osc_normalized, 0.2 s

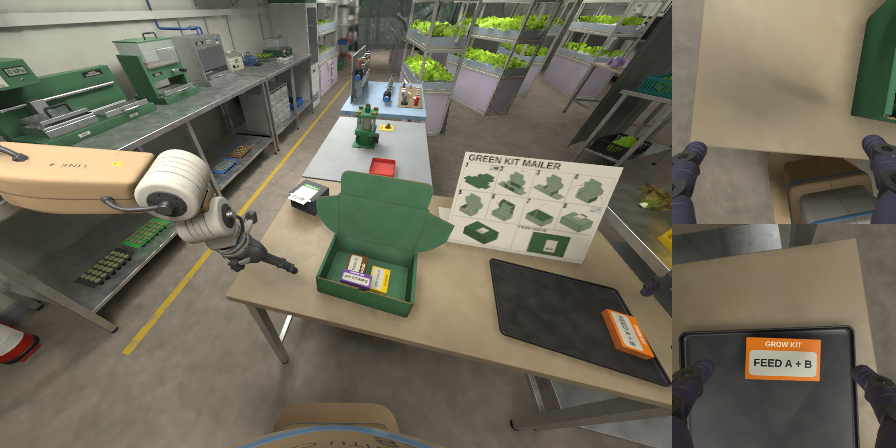R 313 -719 106, -12 -26 -96, -91 42 0, 116, tips 0 -67 146, 0 66 147. L 422 177 129, 26 -11 -96, -9 -99 8, 126, tips 0 74 146, 0 -74 147. Base. Head 0 44. Camera 102 -2 597, 72 0 -70, 0 -100 0

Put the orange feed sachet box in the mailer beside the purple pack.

[0.000, -0.001, -0.051, 0.000, 0.000, 0.000, -0.82, 0.000, 0.017, 0.000, 0.000, -0.012, 0.000, -0.002, 0.002, 0.001, 0.000, 0.000, 0.000, -1.00, 0.000, 0.000, 0.000, 0.000, 0.000, 0.000, 0.000, 0.000, 0.000, 0.000, 0.000]
